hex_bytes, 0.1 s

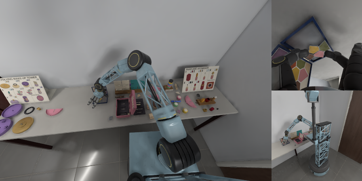R -416 871 585, -32 95 2, -49 -14 -86, 47, tips 0 -36 158, 30 120 161, 0 34 161, -30 125 157. Base. Camera 1704, 0 78 63, 100 0 0

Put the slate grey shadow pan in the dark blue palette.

84B86579B79183D674B03800800800800800800800800800800800800800800800
